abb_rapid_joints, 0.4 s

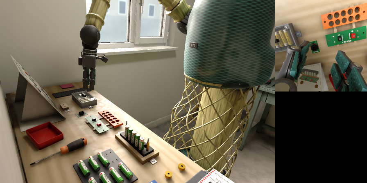R joints 128 8 23 105 -48 -33 67, 734 -92 183, 6 -2 -100, 29 96 0, 56. Torso joints 750. Base. Camera 872 729 484, -41 -83 -38, -91 42 6
MoveAbsJ [128.5,8.2,22.8,104.7,-48.1,-33.4,66.9], vmax, fine, tool0;
g_MoveTo 56.0;
Set_torso [749.8];
Set_base [0.0,0.0,0.0];

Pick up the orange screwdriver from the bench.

MoveAbsJ [127.1,8.7,24.5,104.5,-52.2,-34.2,68.2], vmax, fine, tool0;
